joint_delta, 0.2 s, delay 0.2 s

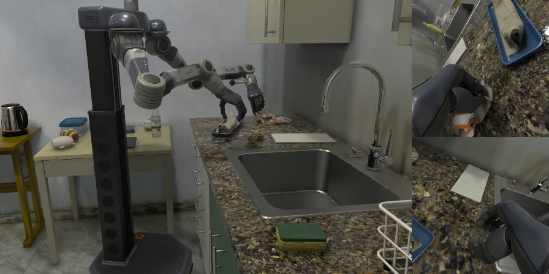R joints 53 63 -95 114 38 -66 67, 470 -95 1032, -1 26 -96, 100 4 0, 42, tips 15 18 124, 21 75 125, 4 76 125, -13 76 122, -28 77 109. L joints 47 55 -41 47 74 -90 -106, 567 355 967, 24 -2 -97, -9 99 -5, 0, tips 13 -46 123, 22 -54 127, 3 -47 125, -13 -47 122, -28 -49 109. Torso joints 698. Base. Camera 555 -1472 1334, -14 95 -27, 99 14 -1

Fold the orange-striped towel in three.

R500500500499500500500501t500500500i500500500m500500500r500500500l500500500 L546445512659453534701500t506470483i497523490m502508495r500499500l500500500 B500500500
